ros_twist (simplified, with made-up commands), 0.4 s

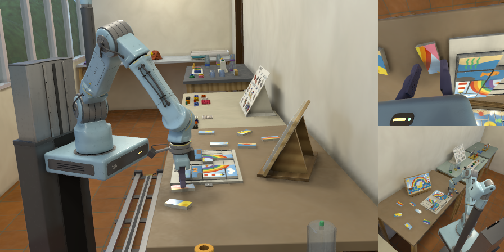R 535 -167 32, 0 0 -100, -53 85 0, 41. Base. Camera 1148 -1311 532, -44 86 -25, 90 44 -4

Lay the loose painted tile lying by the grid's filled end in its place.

twist: {linear: {x: -0.001, y: -0.001, z: -0.028}, angular: {x: 0.00, y: 0.00, z: 0.00}}
gripper: {position: 0.041}
cmd_vel: {linear: {x: 0.000, y: 0.000}, angular: {z: 0.000}}
